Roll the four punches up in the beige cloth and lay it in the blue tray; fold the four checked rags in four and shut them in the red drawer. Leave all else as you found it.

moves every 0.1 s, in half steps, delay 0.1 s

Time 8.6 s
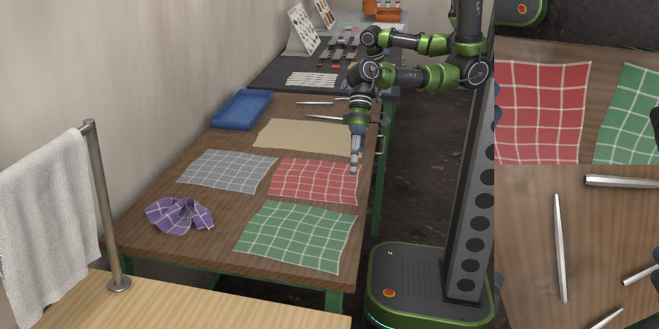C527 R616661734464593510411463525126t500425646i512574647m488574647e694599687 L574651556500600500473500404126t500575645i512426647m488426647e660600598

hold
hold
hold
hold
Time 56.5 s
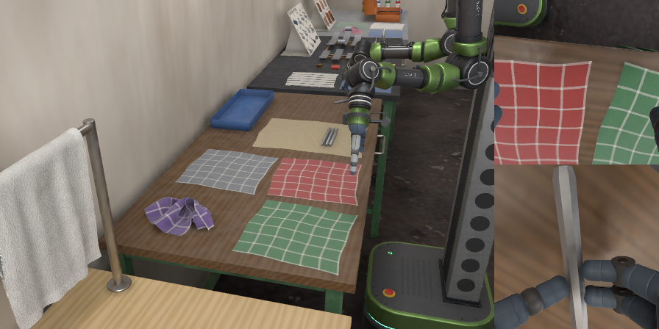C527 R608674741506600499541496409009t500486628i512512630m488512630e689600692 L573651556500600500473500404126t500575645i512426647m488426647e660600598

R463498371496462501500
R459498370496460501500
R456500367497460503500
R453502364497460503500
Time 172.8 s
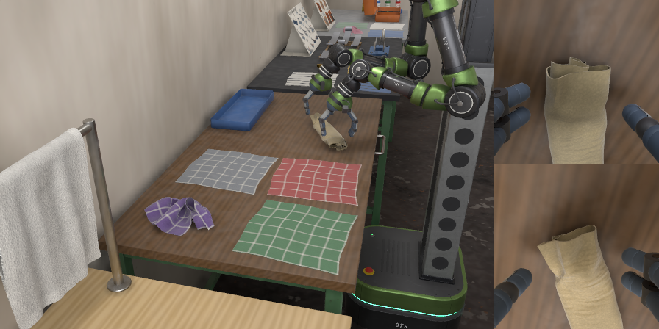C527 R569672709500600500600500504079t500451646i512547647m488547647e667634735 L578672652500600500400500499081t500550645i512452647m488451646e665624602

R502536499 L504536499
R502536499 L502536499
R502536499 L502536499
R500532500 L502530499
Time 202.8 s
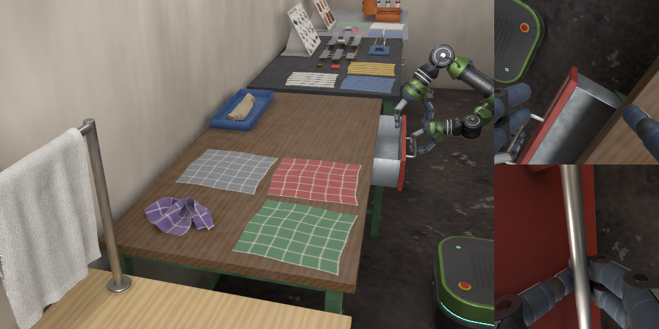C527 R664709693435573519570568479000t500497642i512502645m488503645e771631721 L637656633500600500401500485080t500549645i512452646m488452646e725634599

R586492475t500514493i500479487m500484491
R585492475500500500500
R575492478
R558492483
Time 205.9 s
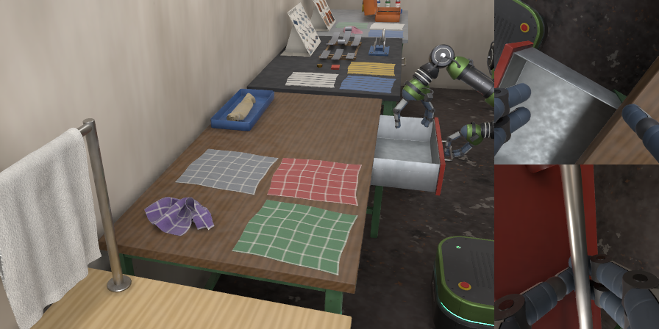C527 R695709684434573519570569479000t500497643i512502645m488503645e759629737 L637656633500600500401500485080t500549645i512452646m488452646e725634599

R529492492
R523492493
hold
hold
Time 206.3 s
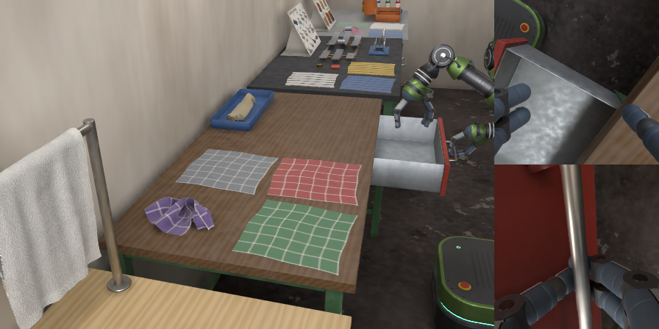C527 R699709683434573519570569479000t500497643i512502645m488503645e755629737 L637656633500600500401500485080t500549645i512452646m488452646e725634599

R508492498
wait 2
Rt500511494i500478486m500485492
Rt500505498i500490495m500494497
Rt500499500i500501500m500501500
Rt500498500i500502500m500502500
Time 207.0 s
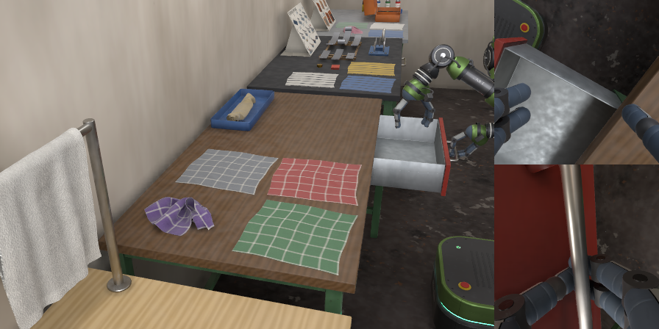C527 R699709683434573519570569479000t500497643i512502645m488503645e755629737 L637656633500600500401500485080t500549645i512452646m488452646e725634599

Rt500497500i500502499m500502499
Rt500496500i500502499m500502499
Rt500488501i500511499m500510499
Rt500479502i500522499m500520500
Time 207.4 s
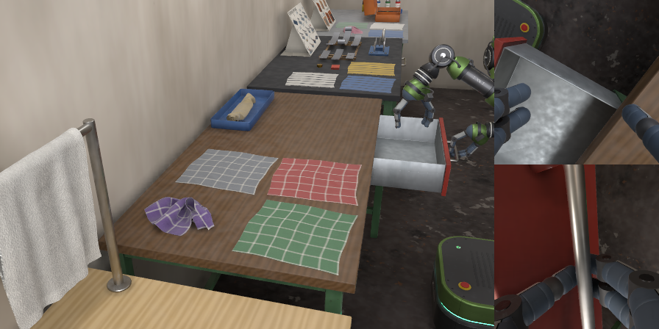C527 R700708683434573519570569479000t500494643i512508647m488509646e755629738 L637656633500600500401500485080t500549645i512452646m488452646e725634599

Rt500477502i500527498m500528499
Rt500483501i500519500m500519500
Ri500507501m500508501
Rt500493501m500499501
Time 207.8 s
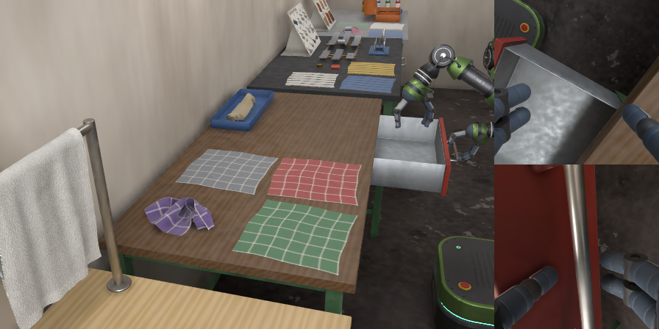C527 R700708683434573519570568479040t500474645i512531645m488532645e755629738 L637656633500600500401500485080t500549645i512452646m488452646e725634599

Rt500493501
Rt500492501
Rt500492501
Rt500492501
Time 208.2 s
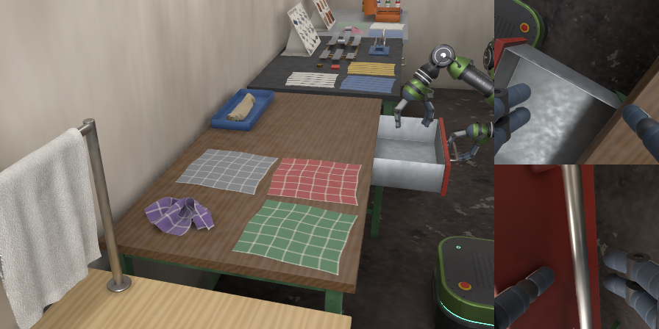C527 R700708683434573519570568479043t500471645i512532647m488531646e755629738 L638656633500600500401500485080t500549645i512452646m488452646e725634599

hold
Rt500493501
hold
hold
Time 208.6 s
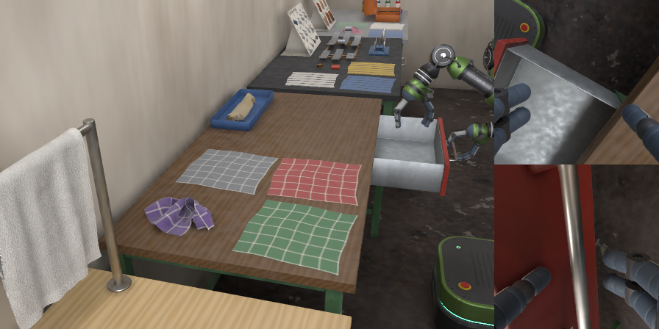C527 R700708683434573519570568479046t500468645i512531647m488531646e755629738 L638656633500600500401500485080t500549645i512452646m488452646e725634599

hold
R502496499499500498500
R504490499
R506482498498500494500
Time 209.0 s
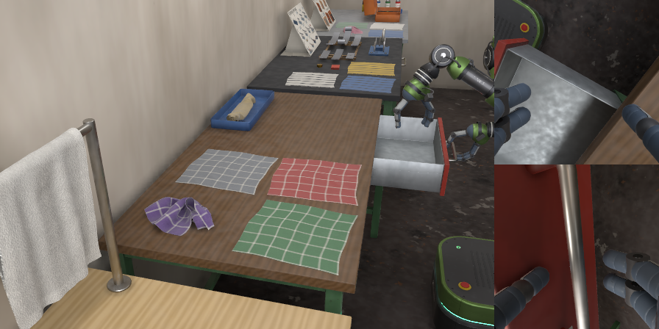C527 R700707683435573519570568479047t500467646i512531647m488531646e755629738 L637656633500600500401500485080t500549645i512452646m488452646e725634599

R508472498498500492500
R508462498497500490500t500498501
R508454498497500488500
R504448499496500485500t500502500
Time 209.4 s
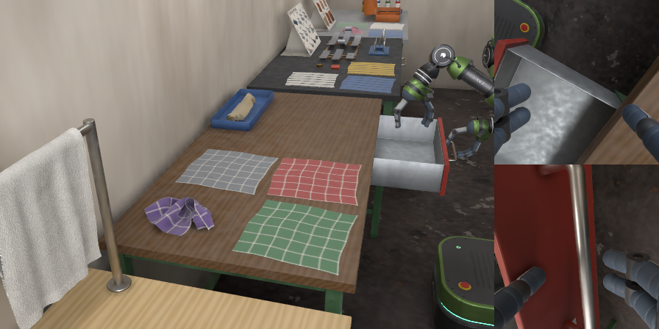C527 R701703682438576518573565478051t500463646i512531647m488531646e755628741 L637656633500600500401500485080t500549645i512452646m488452646e725634599

R502440501494502481500t500504499
R499430504490502474500t500504499
R496420509489504468500
R494412514487504462500
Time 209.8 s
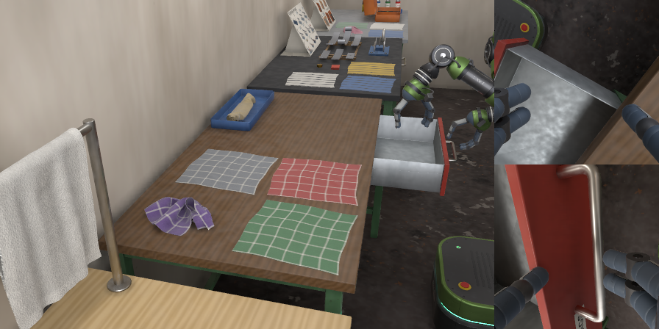C527 R701695683447583516579556476047t500467646i512531647m488531646e759625746 L637656633500600500401500485080t500549645i512452646m488452646e725634599

R490408517485504463500
R487412518486504465500
R480418523487506468500
R468424526490508474500
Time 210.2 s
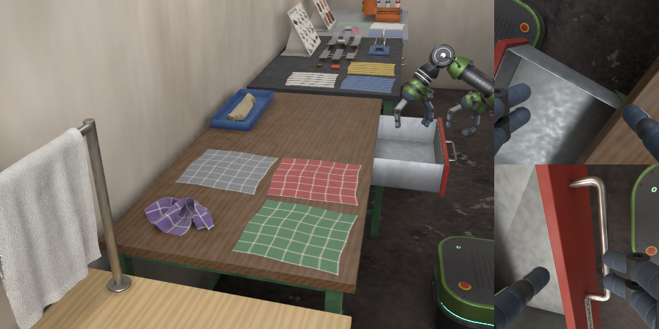C527 R700682685465593511588536470047t500467646i512531647m488531646e772622750 L637656633500600500401500485080t500549645i512452646m488452646e725634599

R455430532491508476500
R440432536491508478500
R425436543491510478500
R408438550492510479500
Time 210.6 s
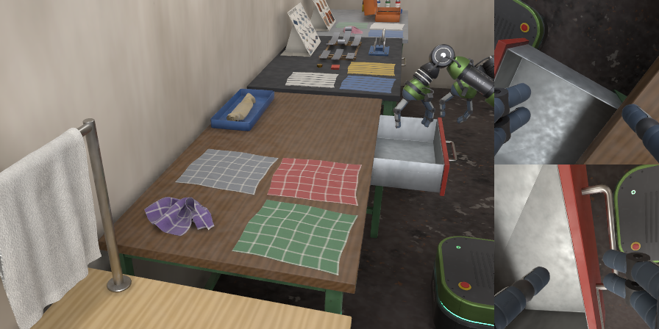C527 R694671690479598507591522464047t500467646i512531647m488531646e785622739 L638656633500600500401500485080t500549645i512452646m488452646e725634599

R396442557492510479500
R383446563492510479500
R378450567492508479500
R389458562492508481500
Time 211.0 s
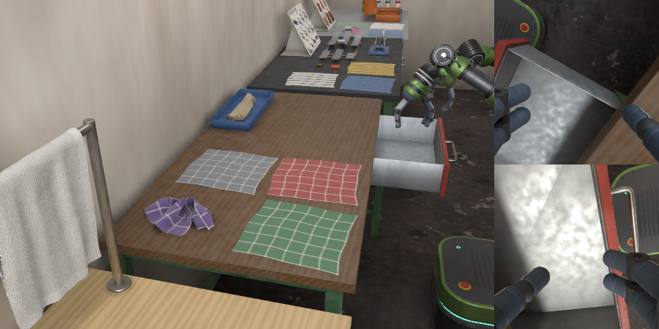C527 R679663698491600503591509459047t500467646i512531647m488531646e781629718 L638656633500600500401500485080t500549645i512452646m488452646e725634599

R407466552496506485500
R439478534497504490500
hold
hold
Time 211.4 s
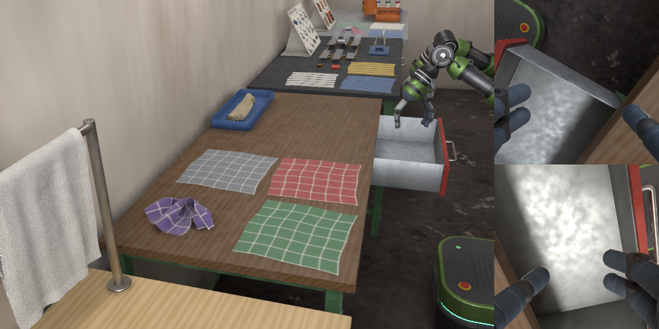C527 R665658705500600500590500456047t500467646i512531647m488531646e762634708 L637656633500600500401500485080t500549645i512452646m488452646e725634599

R501496502
hold
hold
hold
B502503500
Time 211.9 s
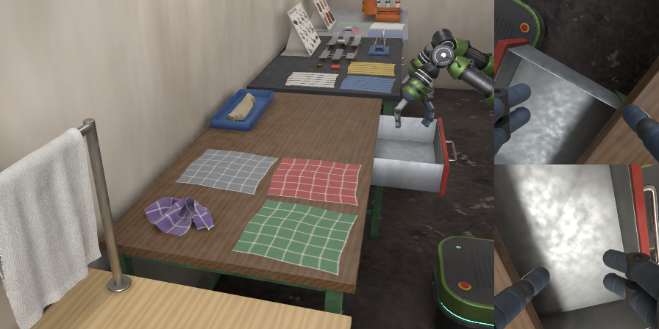C527 R664658706500600500590500456047t500467646i512531647m488531646e760634708 L638656633500600500401500485080t500549645i512452646m488452646e725634599

B506509500
B511517500
B515524500
B519531500
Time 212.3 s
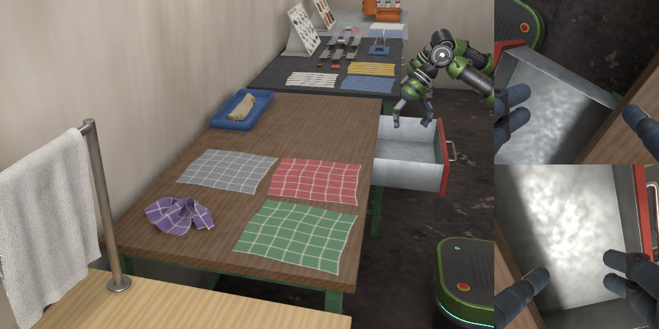C527 R662658704499600500590500455047t500467646i512531647m488531646e757634706 L635655631500600499401499485080t500549645i512452646m488452646e722634597

B522537501
B526542501
B529547500
B532552500
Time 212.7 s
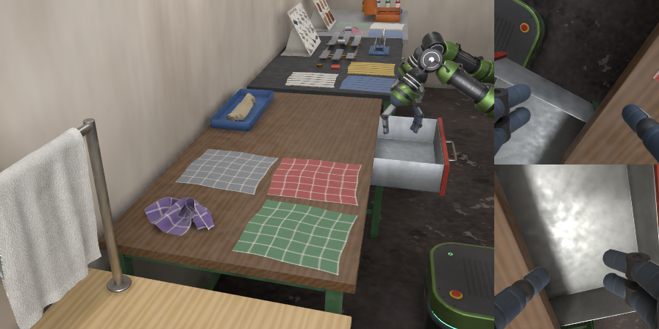C527 R648658692500600500590500456047t500467646i512531647m488531646e744634694 L622656619500600500401500485080t500549645i512452646m488452646e710634585

B534556500
B537559501
B538562501
B539564501
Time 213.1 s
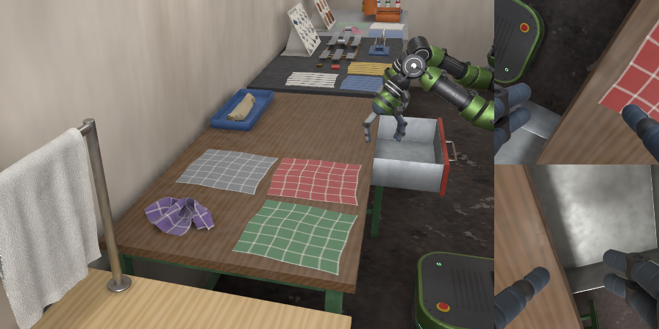C527 R629658675500600500590500456047t500467646i512531647m488531646e724634677 L603656601500600500401500485080t500549645i512452646m488452646e690634568

B540565500
B540564500
B539563500
B538562501
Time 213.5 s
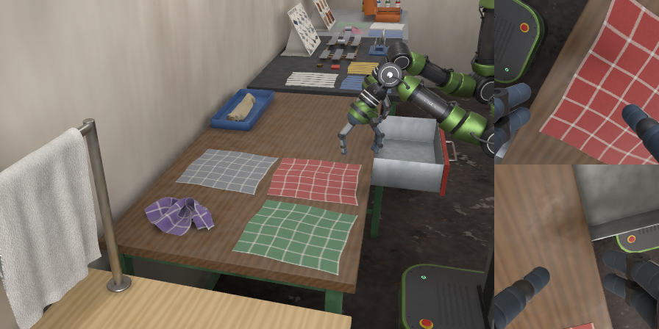C527 R603658651500600500590500456047t500467646i512531647m488531646e696634651 L577656577500600500401500485080t500549645i512452646m488452646e662634542

B537560501
B535557500
B533553500
B530549500
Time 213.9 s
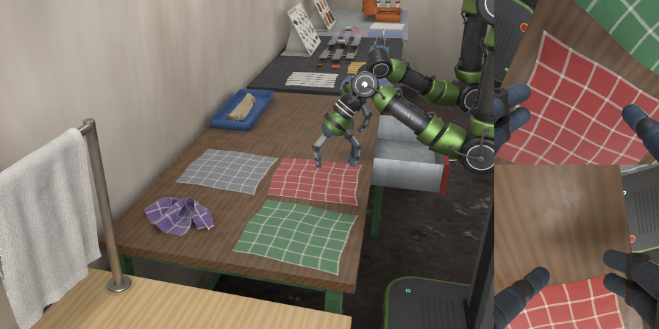C527 R584658633500600500590500456047t500467646i512531647m488531646e680634636 L558656560500600500401500485080t500549645i512452646m488452646e646634527

B527544501
B523538500
B520532500
B515525500
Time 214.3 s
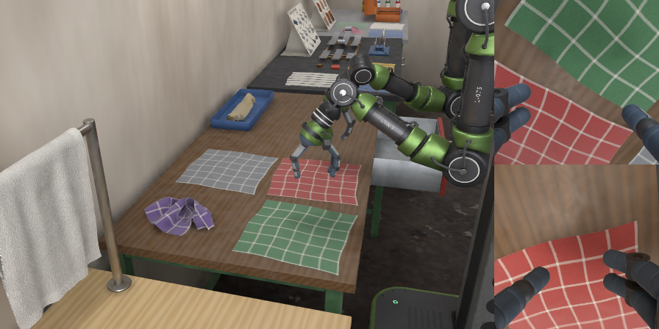C527 R568658619500600500590500456047t500467646i512531647m488531646e664634622 L542656545500600500401500484080t500549645i512452646m488452646e630634512

B511518501
B507511500
hold
hold
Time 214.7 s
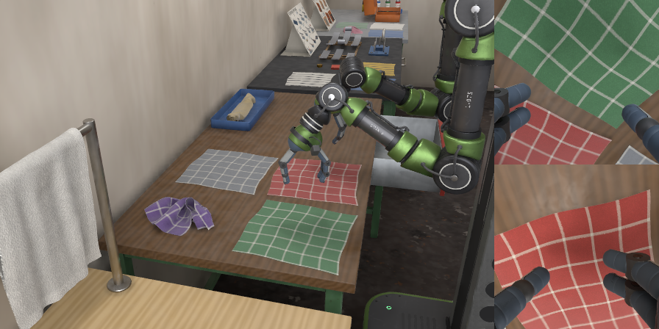C527 R561658612500600500590500456047t500467646i512531647m488531646e657634615 L535656539500600500401500484080t500549645i512452646m488452646e623634506

hold
hold
hold
hold
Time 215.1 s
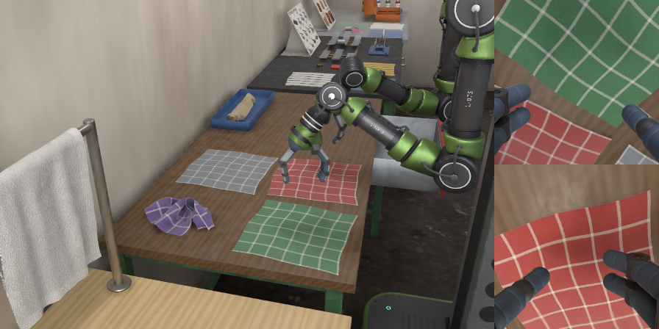C527 R561658613500600500590500456047t500467646i512531647m488531646e657634615 L535656539500600500401500485080t500549645i512452646m488452646e623634506

L501498498
R502486499e500488500 L502486499e500488500
R504470501e500470500 L504470501e500470500
R504452499e500454500 L502452501e500454500
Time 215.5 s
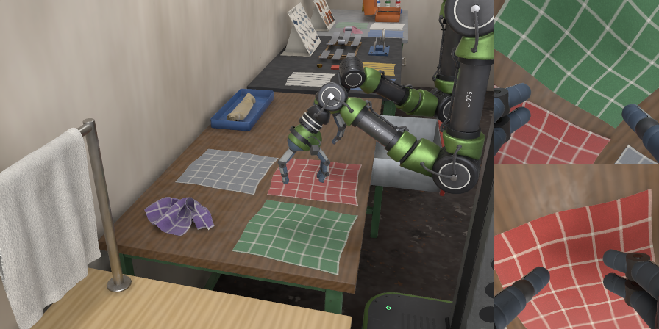C527 R561658612500600500590500456047t500467646i512531647m488531646e657634615 L535656539500600500401500485080t500549645i512452646m488452646e623634506

R502444499e500444500 L502444499e500444500
R502448499e500448500 L502448499e500448500
R502464499e500462500 L502464499e500462500
hold
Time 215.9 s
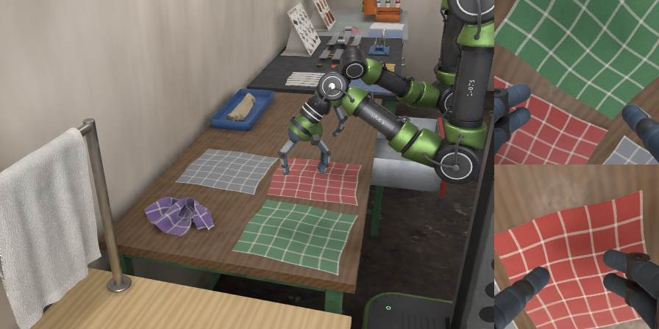C527 R561650612500600500590500456047t500467646i512531647m488531646e657626615 L535648539500600500401500485080t500549645i512452646m488452646e623626506

L502492499
hold
hold
R499512502500498500500t500505500i500495500m500495500 L507514517500506500500t500493500i500507500m500507500
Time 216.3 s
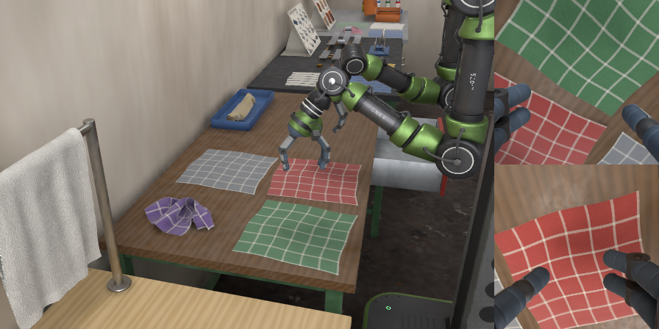C527 R561648612500600500590500456047t500467646i512531647m488531646e657624615 L535646539500600500401500485080t500549645i512452646m488452646e623624506

R496528507500496500500 L515532537500512500500t500487500i500512500m500512500
R493552512500492500500t500505500i500495500 L523558566500520500500t500487500i500512500m500512500
R490570515500490500500 L532576589500528500500t500488500i500512500m500512500
R488580518500488500500t500510497i500492498m500493498 L534586598500534500500t500488500i500512500m500512500
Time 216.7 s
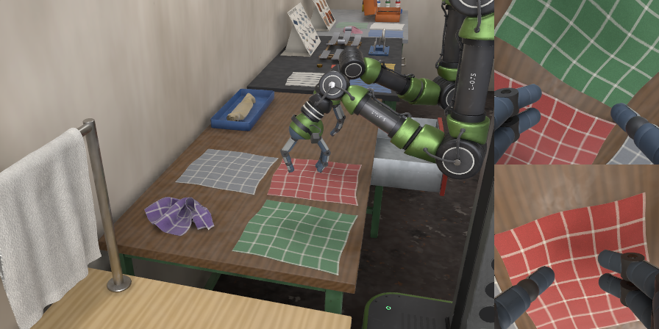C527 R560653613500600500591500458037t500472646i512527647m488526646e657624615 L537651545500600499400500491058t500538645i512463646m488462646e624624505

R488582516500488500500t500503499i500498499m500498499 L534588598502536499500t500490500i500511500m500512500
R490578515501486502500t500500501i500500501m500500501 L529584587502536499500t500492499i500506499m500506499
R491572513501486502500t500496501i500503501m500502501 L526578576502536499500t500498500i500502500m500502500
R494564510501486502500t500497501 L521570559502538501500t500494499i500505499m500505499
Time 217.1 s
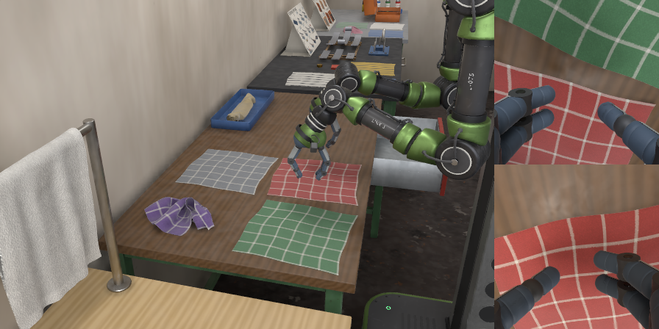C527 R558665616500600500593500464032t500476645i512524646m488524646e659624615 L541664559500600499400500509036t500527645i512473646m488473646e624624504

R495558505500488500500 L516562543502536501500t500485495i500512497m500512497
R499550504500490500500 L512554526502528501500t500498500i500502500m500502500
R501546502 L508548512t500504501i500498501m500498501
R502540499 L504542505502508499500t500509503
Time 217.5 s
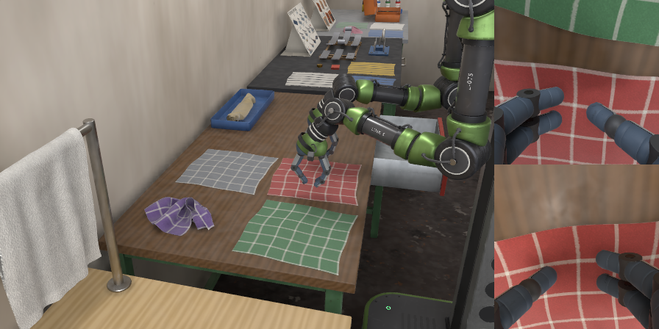C527 R557675617500600500596500471034t500474645i512525647m488525646e660623614 L544675566500600499404500527026t500521644i512478646m488478645e624624503

R502538499 L502538501
R502534499 L502532499
R502528499 L502528499
R502522499 L502522499
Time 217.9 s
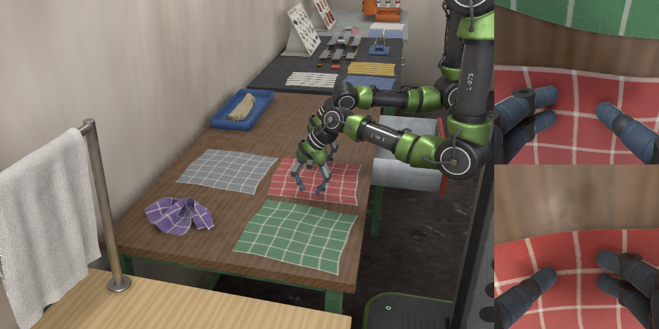C527 R557680617500600500596500471034t500474645i512525647m488525646e660623614 L544680566500600500404500529033t500526645i512475646m488475646e624624503

R502514499
L502508499
hold
hold
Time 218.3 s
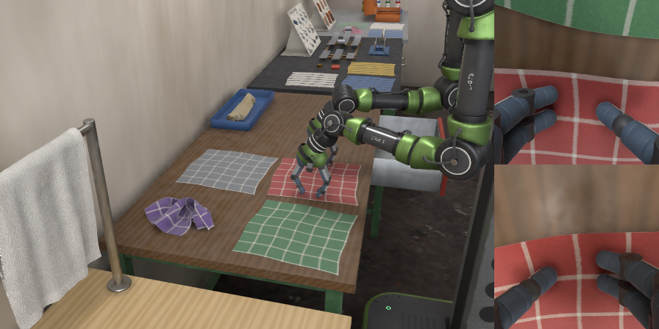C527 R557682617500600500596500471034t500474645i512525646m488525646e660623614 L544682566500600500404500529033t500526645i512475646m488475646e624624503

hold
Rt500505500i500495500m500496500 Lt500496500i500504500m500504500
hold
Rm500496500 Lt500496500m500504500
Rt500505500i500496500m500496500 Lt500496500i500504500m500504500
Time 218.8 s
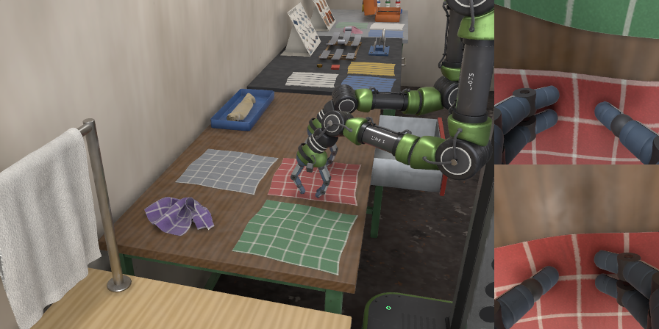C527 R557682617500600500596500471029t500476645i512523646m488522646e660623614 L544682566500600500404500529029t500524645i512477646m488477646e624624503

Rt500505500i500496500m500496500 Lt500496500i500504500m500504500
Ri500496500m500496500 Lt500496500m500504500
Rt500505500i500496500m500496500 Lt500496500i500504500m500504500
Rt500504500i500496500m500496500 Lt500496500i500504500m500504500
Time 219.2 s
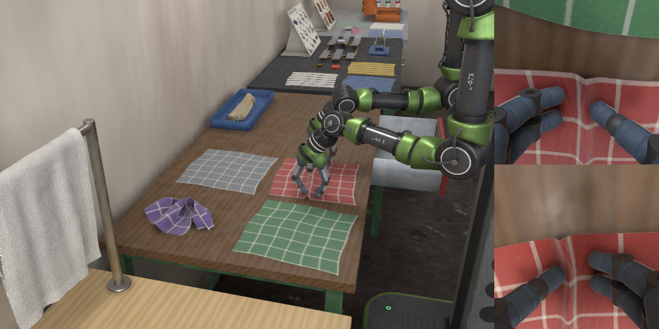C527 R557682617500600500596500471020t500481645i512518646m488518646e660623614 L544682566500600500404500529021t500520645i512481646m488481646e624624503

Rt500504500i500496500m500496500 Lt500496500m500504500
Rt500504500i500496500m500496500 Lt500496500i500504500m500504500
Rt500504500i500496500m500496500 Lt500496500m500504500
Rt500504500i500496500m500496500 Lt500496500i500504500m500504500
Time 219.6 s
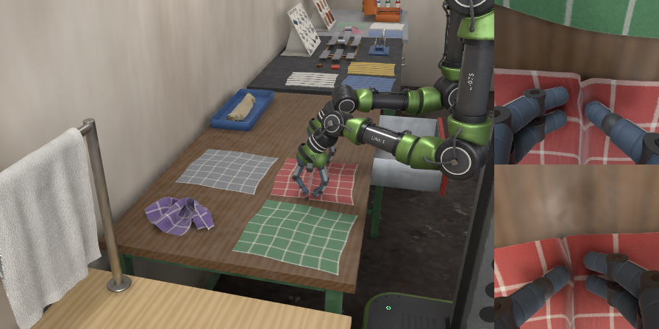C527 R557682617500600500596500471011t500486645i512514646m488514646e660623614 L544682566500600500404500529013t500515645i512485646m488485646e624624503

Rt500504500i500496500m500496500 Lt500497501i500504501m500504501
Rt500504500i500496500m500496500 Lt500497501m500504501
Rt500504500i500496500m500496500 Lt500496500i500504500m500504500
Rt500504500i500496500m500495500 Lt500495500i500505500m500506500
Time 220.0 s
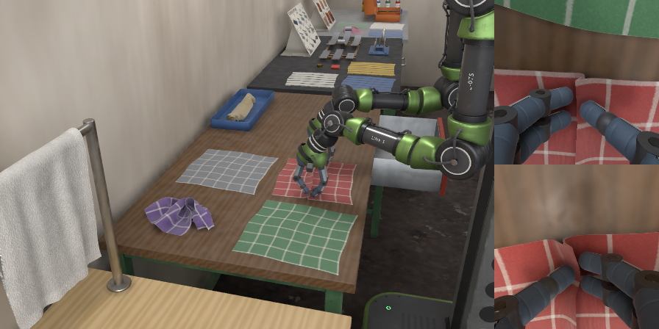C527 R557682617500600500596500471003t500490645i512510646m488510646e660623614 L544682566500600500404500529005t500511645i512489647m488489647e624624503

Rt500505500i500495500m500495500 Lt500495500i500505500m500506500
Rt500505500i500495500m500494500 Lt500495500i500505500
R502504499500500500500t500500499i500495500m500494500 Lt500499500i500506500m500507500
Rt500500499i500494499m500498499 Li500506499m500502499
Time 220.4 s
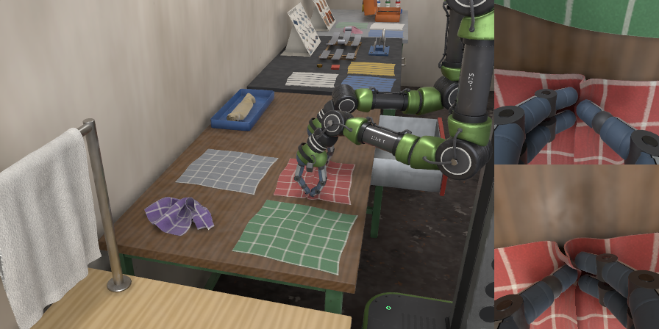C527 R557682617500600500596500471000t500492646i512507647m488508648e660623614 L544682567500600500404500529000t500509646i512492647m488493648e624624503

Rt500504499i500498499m500496499 Li500507499
Rt500510497i500495498m500494497 Lt500493497i500504498m500505497
Rt500515494i500492496m500490496 Lt500488495i500507496m500509496
Rt500518491i500488494m500486493 Lt500483492i500511494m500513494
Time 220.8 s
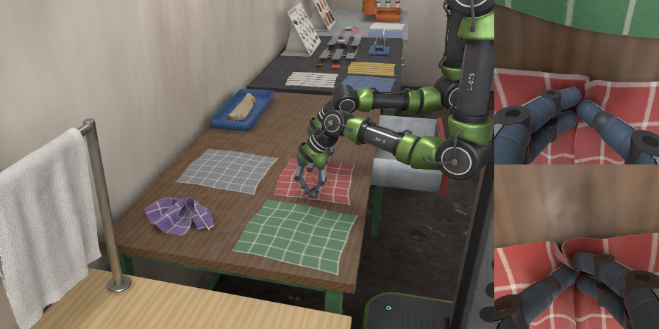C527 R557682617500600500596500471000t500492646i512506647m488507648e660623614 L544682566500600500404500529000t500509646i512495647m488494647e624624503

Lt500483492i500512494m500513494
hold
hold
R504500499 L501498498
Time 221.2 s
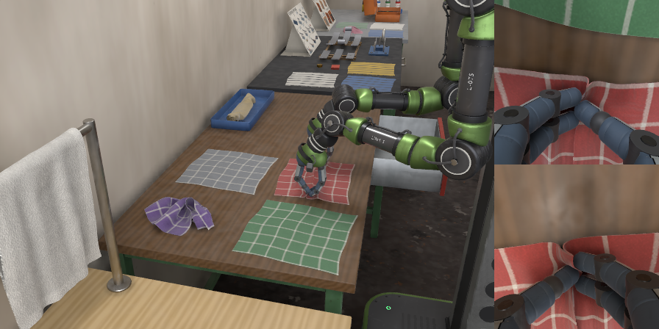C527 R557682617499600500596501471000t500493645i512506647m488505646e660623614 L544682567500600500404500529000t500507645i512496646m488496646e624624503

R506494498 L503492497
R508482500 L504482499
R510472499 L506472498
R512462499 L508462500
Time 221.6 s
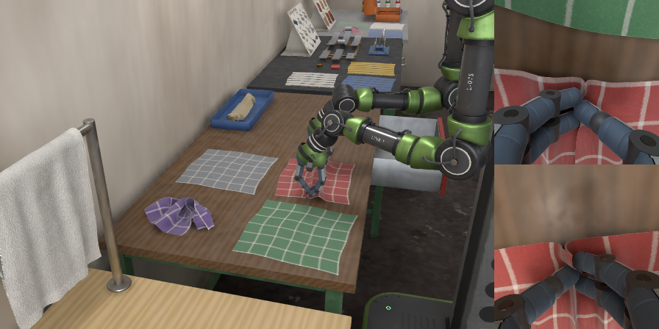C527 R557681617500600500596500471000t500494645i512506647m488505646e661623614 L544681566500600500404500529000t500506645i512496646m488497646e624624503

R512456499 L510458499
R514454498 L512454499
R514450498500502500500 L515450500
R518446499 L516446499
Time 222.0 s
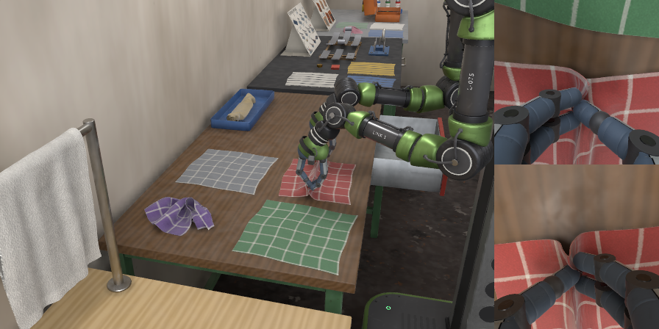C527 R559675617500600500596500471000t500494645i512506647m488505646e662623614 L545675566500600500404500529000t500506645i512496646m488497646e625624503

R523444500500504500500 L519444501
R527440501500504500500 L523440500
R532438501500506500500 L529438500
R535432500500506500500 L534434501
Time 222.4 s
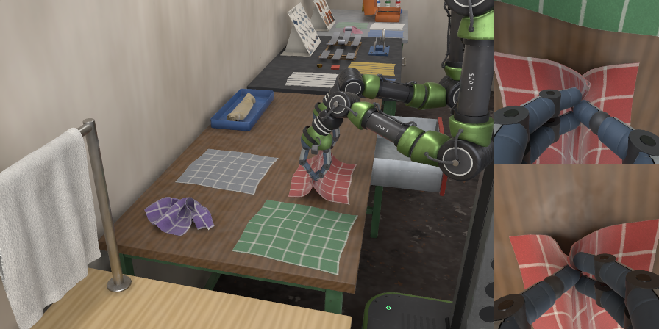C527 R562667617500600500595500470000t500494645i512506647m488505646e664623615 L547667567500600500404500529000t500506645i512496646m488497646e625624502

R538430502500506500500 L536430502
R542426501499506498500 L538426504
R544426502 L542424503
R540432501499504498500 L538432504
